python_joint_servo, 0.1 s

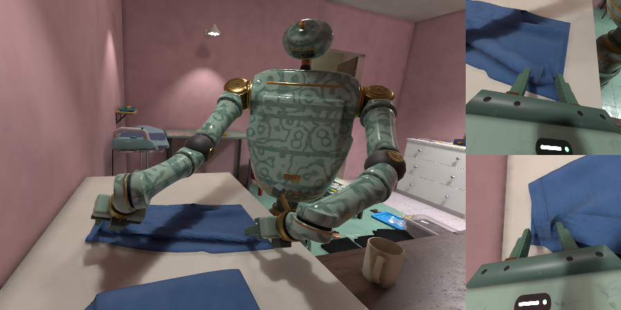R joints 54 11 -6 38 20 -137 7, 510 -459 884, -39 -63 -68, -62 72 -31, 50. L joints 62 2 -76 47 144 -100 97, 410 -77 883, -59 -58 -56, -61 78 -17, 50. Torso joints 368. Base. Camera 1004 -21 1227, -95 -22 -22, -25 97 7
right.servo_j([0.950, 0.189, -0.099, 0.672, 0.341, -2.391, 0.129])
right.gripper.move(0.050)
left.servo_j([1.090, 0.030, -1.325, 0.822, 2.519, -1.737, 1.701])
left.gripper.move(0.050)
torso.move(0.368)
base.move(0.000, 0.000, 0.000)

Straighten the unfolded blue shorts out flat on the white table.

right.servo_j([0.954, 0.190, -0.104, 0.666, 0.339, -2.381, 0.129])
right.gripper.move(0.055)
left.servo_j([1.088, 0.037, -1.325, 0.830, 2.520, -1.738, 1.702])
left.gripper.move(0.054)
